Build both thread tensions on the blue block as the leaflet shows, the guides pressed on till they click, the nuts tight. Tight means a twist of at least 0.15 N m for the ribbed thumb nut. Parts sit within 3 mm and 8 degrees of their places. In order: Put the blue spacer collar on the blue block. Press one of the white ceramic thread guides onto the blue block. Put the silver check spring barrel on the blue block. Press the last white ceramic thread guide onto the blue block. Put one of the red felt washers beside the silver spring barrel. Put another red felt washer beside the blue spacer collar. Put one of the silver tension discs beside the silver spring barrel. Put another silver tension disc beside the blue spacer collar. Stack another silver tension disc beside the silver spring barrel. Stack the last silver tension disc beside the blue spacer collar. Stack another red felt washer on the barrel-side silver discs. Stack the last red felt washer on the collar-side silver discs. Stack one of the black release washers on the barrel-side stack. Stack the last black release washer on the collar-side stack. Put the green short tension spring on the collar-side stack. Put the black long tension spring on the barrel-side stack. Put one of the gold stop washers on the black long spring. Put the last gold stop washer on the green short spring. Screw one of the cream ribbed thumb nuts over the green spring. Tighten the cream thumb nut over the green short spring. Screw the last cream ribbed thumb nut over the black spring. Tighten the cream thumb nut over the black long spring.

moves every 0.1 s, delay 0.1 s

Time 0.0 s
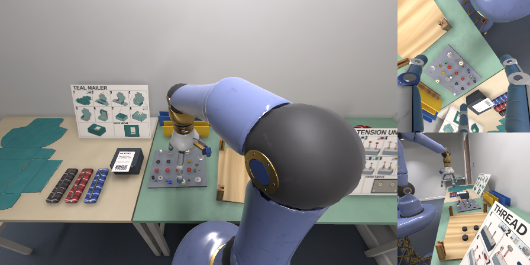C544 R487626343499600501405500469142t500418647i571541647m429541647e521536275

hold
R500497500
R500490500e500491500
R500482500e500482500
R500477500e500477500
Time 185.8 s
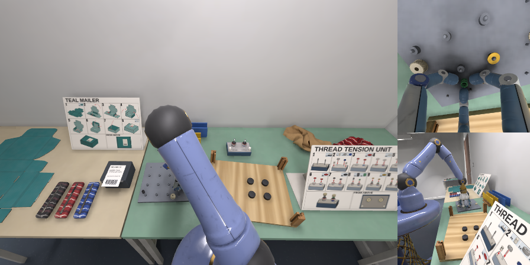C544 R481697358500600500577500564023t500481633i517510633m483510633e482565316

Rt500504500i496497500m504497500
Rt500504500i495498500m505497500
Rt500504500i495498500
Rt500504500i495498500m505498500
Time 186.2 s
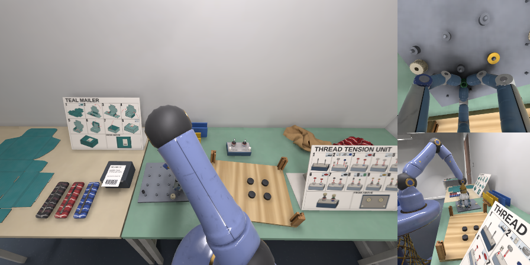C544 R481697358500600500577500564012t500486633i512507633m488507633e482565316

Rt500500499i498499498m502499498
Rt500502497i496497495m505497495
hold
Ri496498497m504498497
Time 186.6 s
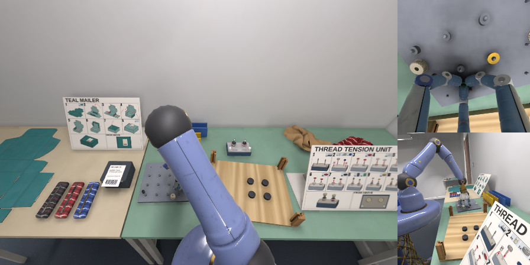C544 R481697358500600500577500564008t500487632i511506632m490506632e482565316

hold
hold
R500496500
R500491500
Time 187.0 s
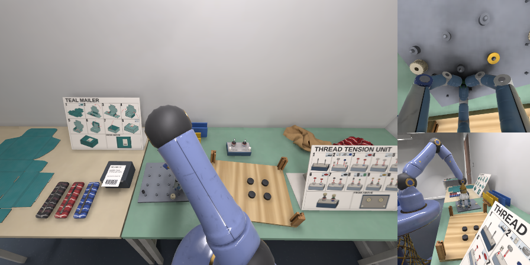C544 R481697358500600500577500564008t500487632i510506632m490506632e482565316

R500485500
R501479501
R508469506
R516462512
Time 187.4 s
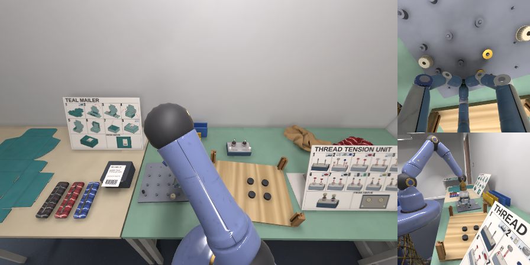C544 R482689359500600500576500564008t500487632i510506632m490506632e484561313

R525463519
R533468525
R539475529e517496508
R542480530e516500513
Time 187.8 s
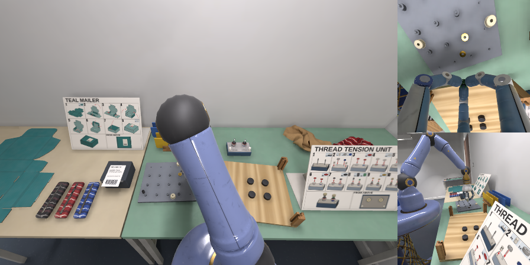C544 R493675367500600500576500565008t500487632i510506632m490506632e491555310

R543485531500499500500e516504517
R544487532
R544490532
R545492533
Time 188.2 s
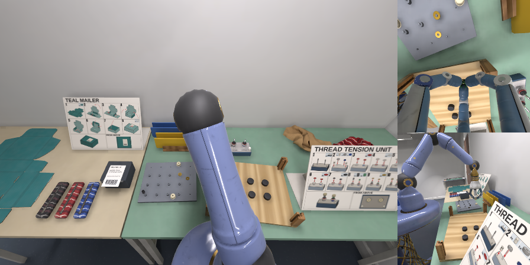C544 R509669379500600500576500565008t500487632i510506632m490506632e498556316

R545494533500499500500
R545496533
R545498532i497498498m503497498
R545499532
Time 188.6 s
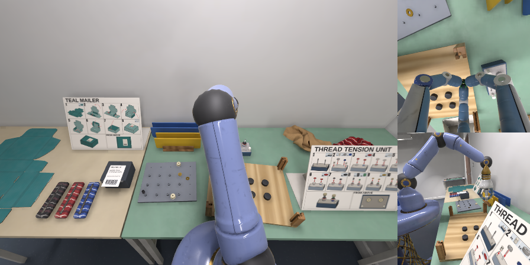C544 R530666394500600499575501566008t500487632i510506632m490506632e507562327

R545501533
R544503533
R544505532501499500500
R542506530
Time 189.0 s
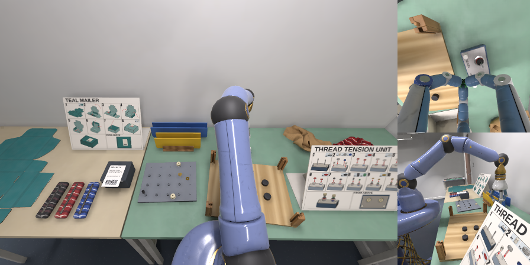C544 R549667408500600499575501566008t500487632i511506632m490505632e518573337

R534509525
R524511518
R512511510
R504510504501499500500
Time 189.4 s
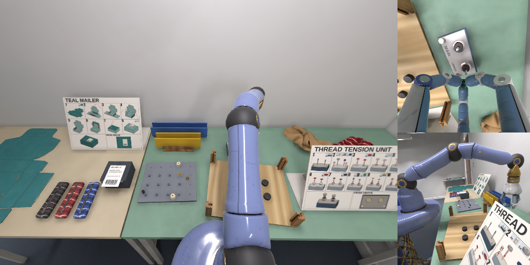C544 R562670417500600499575501566008t500487632i511506632m490505632e530586345

R500507501
hold
hold
hold
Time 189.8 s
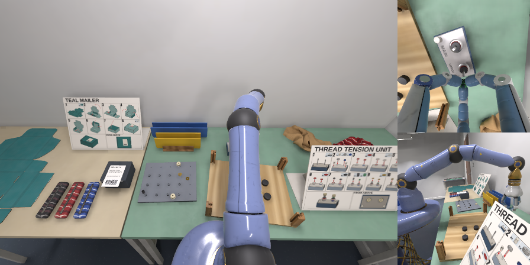C544 R563673417499600500574501567008t500487632i511506632m490505632e531589346

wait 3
R498505500
R497510501
R498511500
R501508500
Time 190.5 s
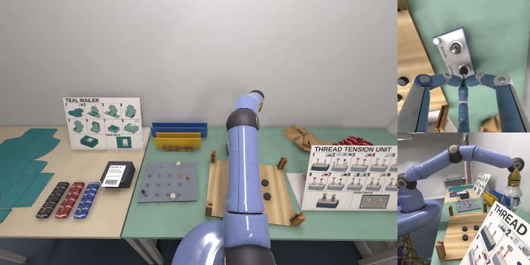C544 R562675418500600500574500567008t500487632i511506632m490505632e531589346

R502505499
R502504499
R501503499
R501503500
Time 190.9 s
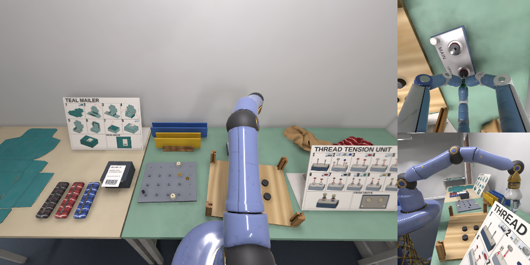C544 R562677417500600500574500567008t500487632i511506632m490505632e531591347

hold
hold
hold
hold
hold
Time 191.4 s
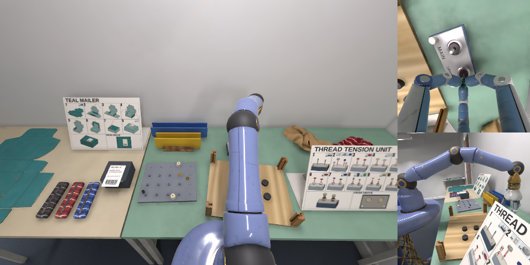C544 R563678417500600500574500567008t500487632i511506632m490505632e531591347

R500504500
R500508500
R500510500
R499509500
R499508499
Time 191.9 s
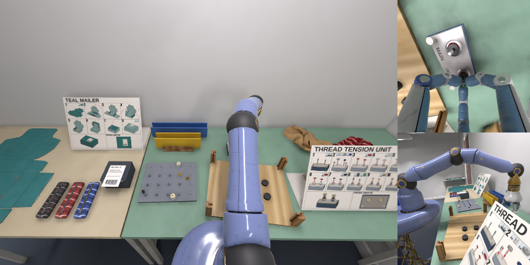C544 R563681417500600500574500567008t500487632i511506632m490505632e532592347

R500506500t500502499i498498499m503498498
R500503500t500501500i499499500m501499500
R500501500t500499500i500501500m499500500
Rt500499500i501501500m499501500
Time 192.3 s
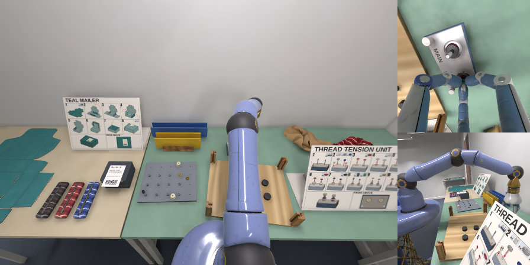C544 R563684417500600500574500567009t500487632i511505632m489505632e532594348

Rt500498499i502501499m498501499
Rt500497499i502501499
Rt500498500m498501500
Ri502501501m498502501
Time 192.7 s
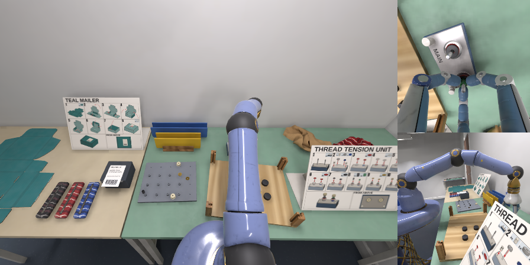C544 R563684417500600500574500567013t500485631i513507632m488506632e532594348

hold
Ri501501501
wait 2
R499487499t500497501i503502500m497502500
R496475498
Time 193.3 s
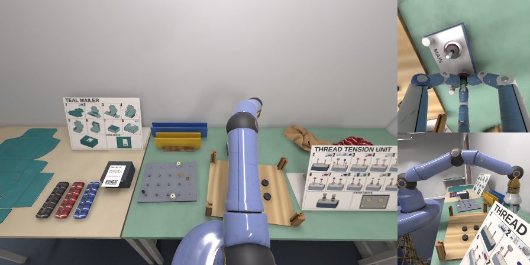C544 R563683417500600500574500567017t500483632i514508633m486508633e532594348

R484469491500498499500e482473490
R469471483500496499500t500499500e471464485
R458476478500495500500e467462481
R454483475499495500500
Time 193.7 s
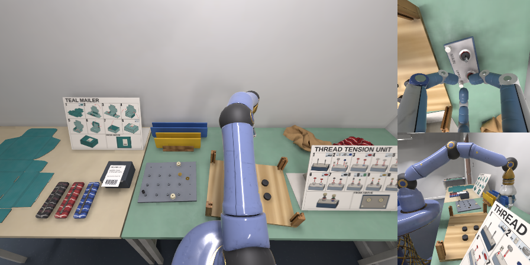C544 R554671413500600501572499570023t500481633i517510633m483510633e525583343

R453489474499495500500
R451492474499495500500
R450494474499496500500
R451495474499496500500
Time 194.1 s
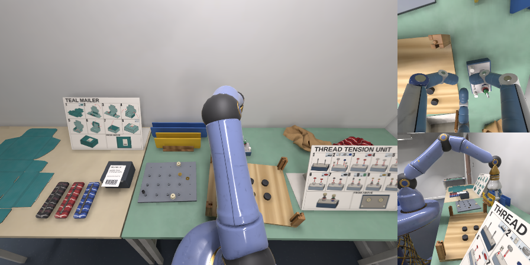C544 R534667402500600501566499575023t500481633i517510633m483510633e512569334

R451497474499495500500
R451499474499495501500
R451501474499495500500
R452501474499495500500
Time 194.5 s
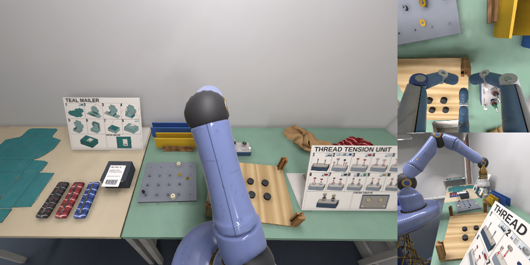C544 R513666391500600501561500579023t500481633i517510633m483510633e502561324

R451502474499495500500
R452504474499495501500
R452505474500495500500
R452506474500495500500
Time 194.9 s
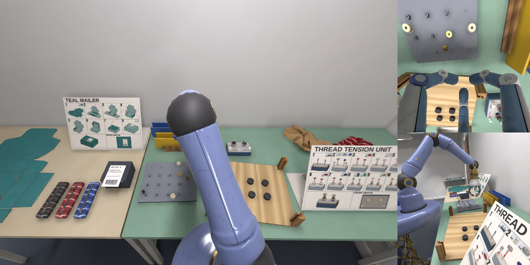C544 R493668380500600500555500583023t500481633i517510633m483510633e495557316

R452506475500495500500
R452508475499495501500e479502484
R452509475499495501500
R452510474500495500500
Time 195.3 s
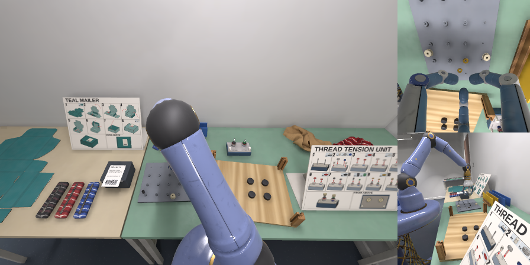C544 R472671370500600500549500587023t500481633i517510633m483510633e486557309

R453511475500495500500
R453513475500496500500
R453514476500496501500
R454516476500495501500
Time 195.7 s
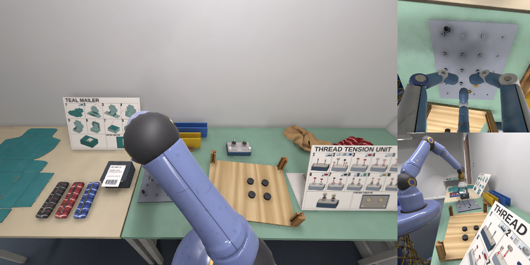C544 R452676359501600500543500590023t500481633i517510633m483510633e477560303

R458517477500495500500
R463518480500495500500
R474516486500496501500
R485514492500497501500
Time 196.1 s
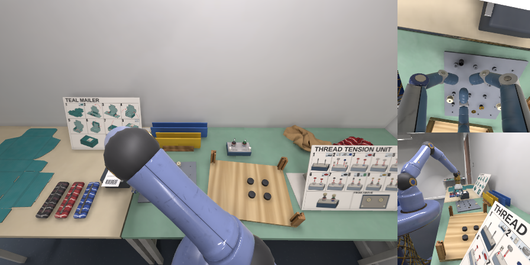C544 R435683350501600500537500593023t500481633i517510633m483510633e468565300

R493508496
hold
R500500500
hold
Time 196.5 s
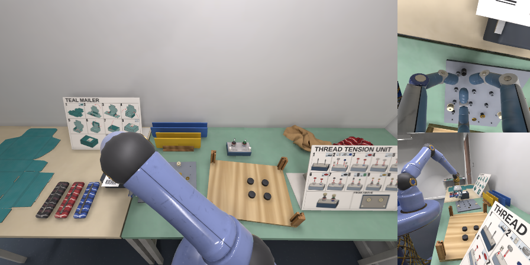C544 R432686349500600500535500594023t500481633i517510633m483510633e466568299

hold
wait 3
R501509500
R501517499
R500517499
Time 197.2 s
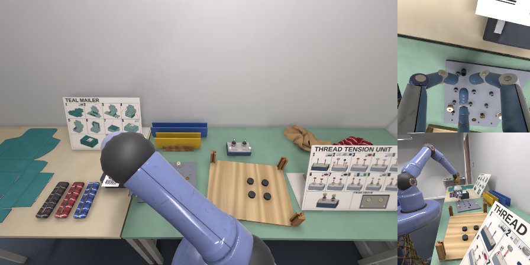C544 R432686349500600500535500594023t500481633i517510633m483510633e465569300

R500512500
R500510500
R500511500
R500510500
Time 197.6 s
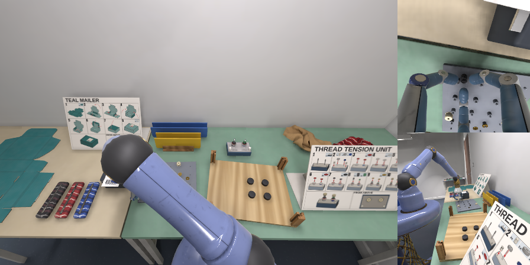C544 R432693349500600500535500594023t500481633i517510633m483510633e463572302

R501507500
hold
R500501500
hold
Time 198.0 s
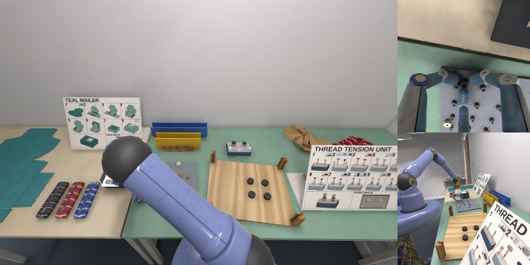C544 R432696349500600500535500594023t500481633i517510633m483510633e463574303

Rt500505500i496498500m504497500
hold
Rt500505500i496498500m505497500
Rt500504500i496497500m505498500
Rt500504500i496497500m505498500
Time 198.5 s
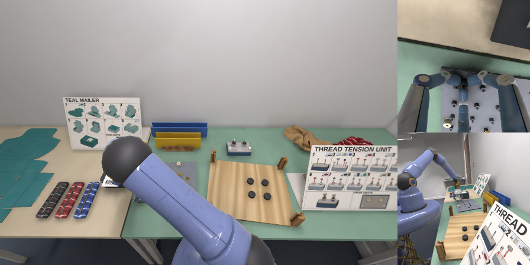C544 R432697349500600500535500594015t500485633i514508633m487507633e463574303

Rt500504500i496497500m505497500
Rt500501499i498499498m502499498
Rt500502497i495498496m505497495
hold
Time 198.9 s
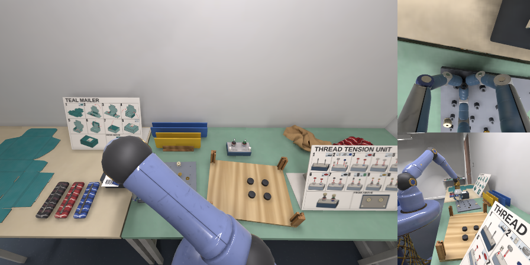C544 R432696349500600500535500594009t500488633i512506633m489506633e463574303

Rm504498497
hold
hold
R500495500t500502499
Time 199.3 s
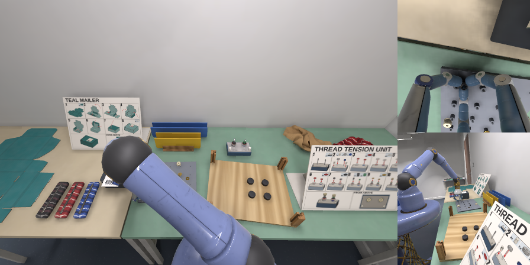C544 R432697349500600500535500594009t500488632i511506632m489506632e463574303

R501490500
R502484501
R506479504500499500500
R518475511
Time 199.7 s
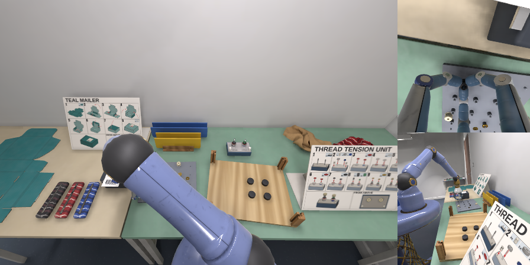C544 R433693349500600500535500594009t500488632i511506632m489506632e464572302

R531473519500498500500
R540476524
R544479527500498500500
R546482528499497499500
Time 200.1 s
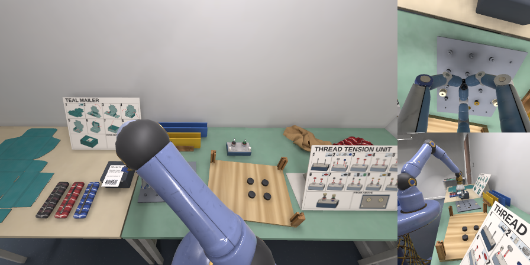C544 R444682356499600500533500594009t500488632i511506632m489506632e472564304

R547484528499497499500
R548486528500498500500
R548487528500498500500e520495513
R548488529500498499500
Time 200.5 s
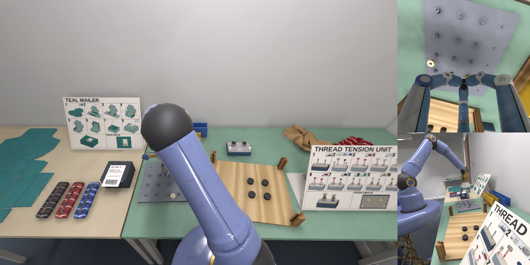C544 R464676367499600500529500596009t500488632i511506632m489506632e483559309

R547489529500498499500
R548490529500498500500
R548491529500497500500
R548492529
